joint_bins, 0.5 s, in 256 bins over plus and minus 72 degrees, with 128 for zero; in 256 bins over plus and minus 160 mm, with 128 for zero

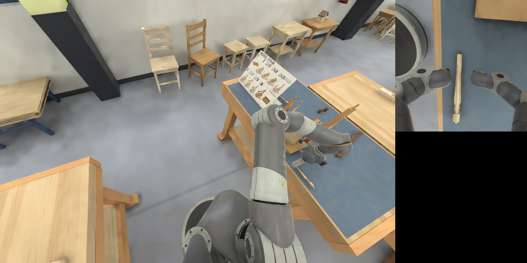R joints -34 78 -68 97 -77 -80 172, 617 -115 43, 0 0 -100, 88 -48 0, 24, tips 0 -25 158, 30 125 157, 0 23 160, -30 122 159. Torso joints 871. Base. Camera -5 200 867, 42 33 -84, 62 -78 0

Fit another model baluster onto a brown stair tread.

129 132 132 126 130 133 127 41 128 128 128 128 128 128 128 128 128 128 128 128 128 128 128 128
